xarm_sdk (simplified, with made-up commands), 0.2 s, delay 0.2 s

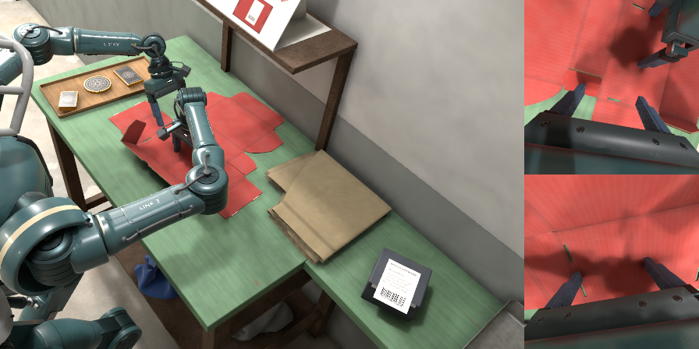R 527 -62 815, 1 0 -100, -3 100 0, 110. L 582 82 849, -5 -42 -91, -100 -4 8, 91. Base. Camera -112 -774 1780, 56 41 -72, 67 -73 11
right.set_servo_cartesian([527.0, -62.0, 814.9, -180.0, 0.5, -178.1])
right.set_gripper_position(850)
left.set_servo_cartesian([582.1, 81.9, 848.9, 175.1, -24.4, -85.8])
left.set_gripper_position(699)
base.move(0.0, 0.0, 0.0)

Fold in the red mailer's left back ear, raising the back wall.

right.set_servo_cartesian([525.7, -61.4, 802.9, -180.2, 0.1, -177.5])
left.set_servo_cartesian([583.6, 56.1, 825.3, 175.0, -24.8, -87.9])
